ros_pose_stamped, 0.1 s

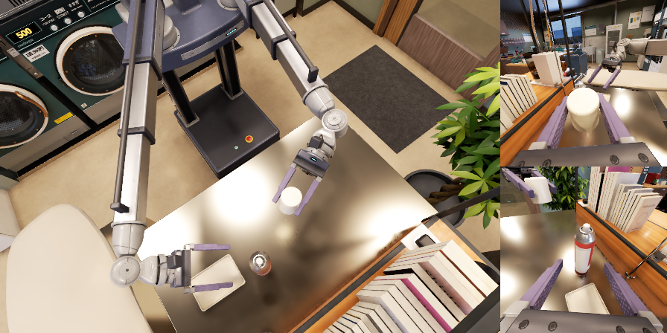R 856 -406 157, 42 74 -53, 87 -50 0, 80. L 835 -197 232, 36 -91 -21, -93 -37 0, 51. Camera 961 -337 909, -36 17 -92, 57 82 -7
right_pose: {position: {x: 0.8557, y: -0.4063, z: 0.1573}, orientation: {x: -0.756, y: -0.438, z: -0.420, w: 0.245}}
right_gripper: {position: 0.0800}
left_pose: {position: {x: 0.8351, y: -0.1972, z: 0.2323}, orientation: {x: 0.644, y: -0.438, z: 0.518, w: 0.353}}
left_gripper: {position: 0.0512}

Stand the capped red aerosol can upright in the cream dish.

right_pose: {position: {x: 0.8622, y: -0.3949, z: 0.1399}, orientation: {x: -0.774, y: -0.449, z: -0.386, w: 0.224}}
left_pose: {position: {x: 0.8634, y: -0.2572, z: 0.2371}, orientation: {x: 0.629, y: -0.450, z: 0.515, w: 0.369}}
left_gripper: {position: 0.0423}
